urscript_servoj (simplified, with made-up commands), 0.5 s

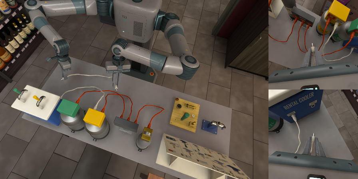R joints 100 60 -102 122 -106 83 -80, 577 -344 111, 29 -13 -95, -57 -82 -7, 15. L joints 104 25 -86 115 -94 93 -56, 574 52 239, 33 -1 -94, 53 -83 19, 15. Torso joints 638. Base. Camera 967 268 1081, -43 -11 -90, -33 94 4
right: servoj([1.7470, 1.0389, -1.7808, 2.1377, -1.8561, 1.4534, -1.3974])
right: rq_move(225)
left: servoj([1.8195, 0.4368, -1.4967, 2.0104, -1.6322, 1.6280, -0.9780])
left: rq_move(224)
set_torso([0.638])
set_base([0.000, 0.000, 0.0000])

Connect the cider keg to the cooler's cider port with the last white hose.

right: servoj([1.7632, 1.0885, -1.7995, 1.9340, -1.8140, 1.3342, -1.9850])
right: rq_move(255)
left: servoj([1.7948, 0.1578, -1.4935, 1.6848, -1.6951, 1.5423, -1.2816])
left: rq_move(254)
set_base([0.000, 0.000, -0.0001])
